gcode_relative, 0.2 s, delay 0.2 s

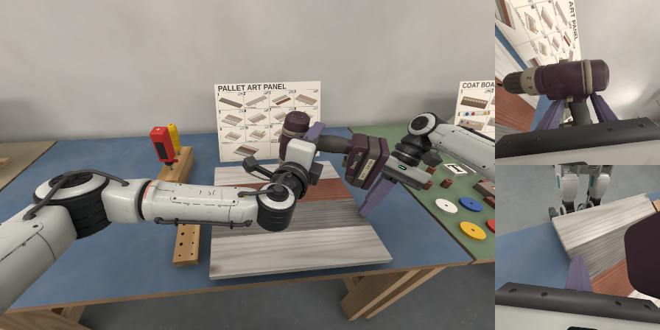R 503 -333 52, -29 41 -87, 48 85 24, 0. L 581 -173 244, 87 -50 -5, 4 -2 100, 59. Base. Head 0 40. Camera 156 0 516, 77 0 -64, 0 -100 0

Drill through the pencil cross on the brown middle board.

T2 G91 G1 X0.0 Y0.0 Z0.0 A0.0 B0.0 C0.0 S49.5
